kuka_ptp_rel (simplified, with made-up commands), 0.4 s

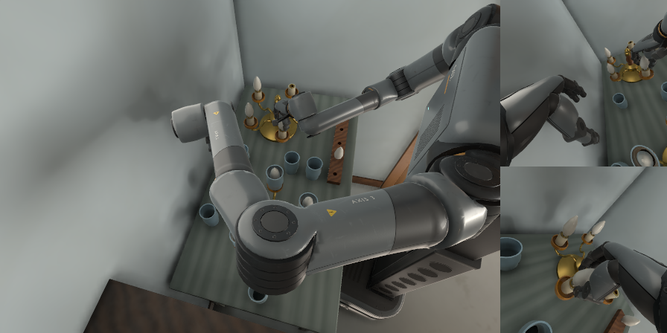R joints 18 24 -49 101 -8 -97 93, 523 -135 178, 0 -1 -100, 74 -67 1, 30, tips 16 22 124, 26 70 125, 6 68 124, -14 42 57. L joints 88 68 -94 102 102 -35 -4, 631 136 363, 0 -1 -100, -62 78 0, 76, tips 16 0 124, 28 -93 125, 6 -93 125, -13 -40 67. Torso joints 850. Base. Camera 252 500 1018, 30 -42 -86, -89 -46 -8

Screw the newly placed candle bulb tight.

R: PTP_REL {A1 -1.07, A2 15.94, A3 -1.98, A4 9.38, A5 11.84, A6 24.72, A7 -24.87}
R: GRIP(43.6)
R: SET_thumb({thumb_x -0.2, thumb_y -7.0, thumb_z 0.1})
R: SET_index({index_x 1.1, index_y 6.6, index_z 0.0})
R: SET_middle({middle_x 0.0, middle_y 6.7, middle_z 0.1})
R: SET_ring({ring_x -0.1, ring_y -0.8, ring_z 5.1})
L: PTP_REL {A1 -0.04, A2 -0.08, A3 0.07, A4 -0.19, A5 0.16, A6 -0.08, A7 -0.17}
L: GRIP(75.9)
SET_base({forward 0.0, left 0.0, turn_left 0.04})
